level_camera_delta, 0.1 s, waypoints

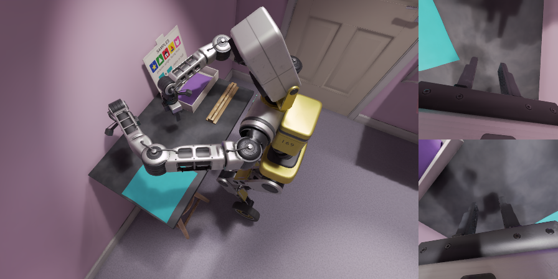R -198 849 616, 0 100 0, 53 0 -85, 38. L -376 849 504, -1 100 0, -53 0 85, 38. Base. Camera 933, -3 87 49, 100 4 0

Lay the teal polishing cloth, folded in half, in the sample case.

R501499501 L500500500 B500500516
